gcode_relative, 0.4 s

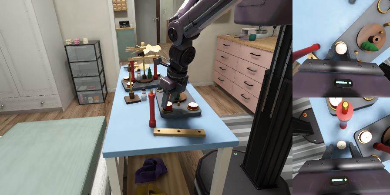R 357 -236 879, 5 25 -97, 98 -17 0, 52. L 480 96 875, 17 -21 -96, -77 -64 0, 37. Base. Camera 595 684 1193, -5 -90 -44, -100 7 -4

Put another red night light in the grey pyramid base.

T2 G91 G1 X0.4 Y2.7 Z-4.8 A0.0 B0.0 C0.0 S33.7
